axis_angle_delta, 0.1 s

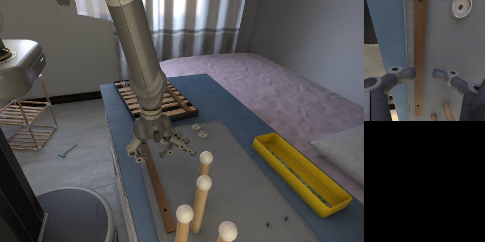R 487 -149 838, 5 1 -100, 100 8 5, 31, tips 0 -29 158, 30 124 157, 0 26 160, -30 125 156. Base. Camera 406 -676 1366, 25 78 -57, 96 -25 7

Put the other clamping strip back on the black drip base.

position: -0.7 -2.0 -2.1; rotation: -0.80 0.30 -0.51 0.5; gripper: 3.1; thumb: 0.0 0.0 0.0; index: 0.0 0.0 0.0; middle: 0.0 0.0 0.0; ring: 0.0 0.1 0.0
base: 0.0 0.0 0.0
